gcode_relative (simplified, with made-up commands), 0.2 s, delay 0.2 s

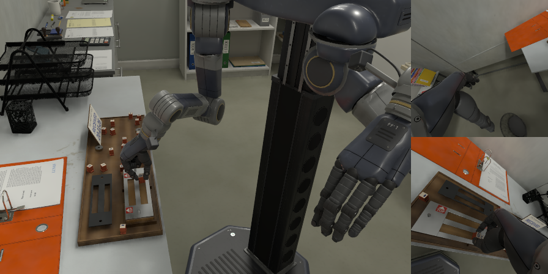R 364 -141 805, -16 7 -99, 76 -63 -16, 3, tips 15 34 125, 16 59 125, 7 44 66, -10 41 59, -22 40 54. L 322 430 1111, 0 0 -100, -100 0 0, 96, tips 15 12 123, 21 -106 124, 4 -106 125, -13 -107 122, -28 -104 102. Base. Camera 724 607 1461, -52 -66 -54, -80 60 4

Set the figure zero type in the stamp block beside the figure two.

T1 G91 G1 X0.6 Y0.9 Z-3.0 A0.4 B-0.1 C3.5 S0.0
